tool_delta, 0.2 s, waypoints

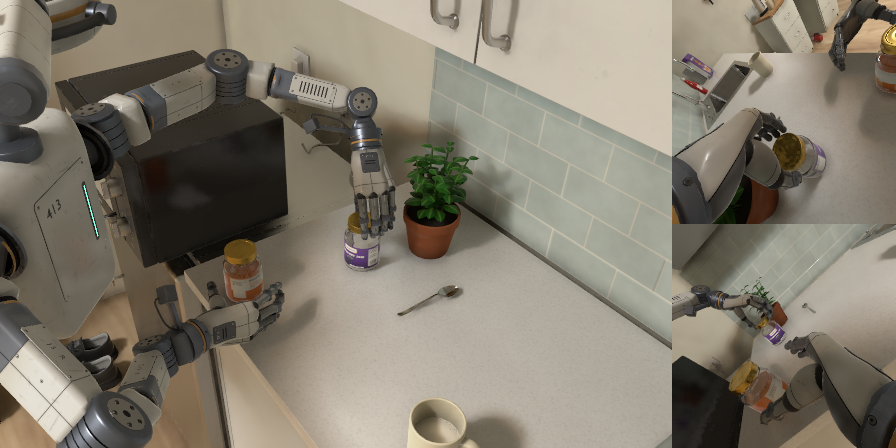R -163 788 865, 4 20 98, 100 1 -4, 96, tips 16 -13 123, 21 106 124, 4 107 125, -13 106 122, -28 104 102. L 54 751 1023, 1 100 -1, -17 1 99, 67, tips 15 -7 125, 21 -89 126, 4 -88 125, -12 -88 122, -28 -90 109. Camera 857, 0 60 80, 100 0 0

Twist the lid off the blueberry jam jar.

R497534472492500502500t500499500i500500500m500500500r500500500l500500500 L500500502500500500494t500497500i500502500m500505500r500505500l500507501
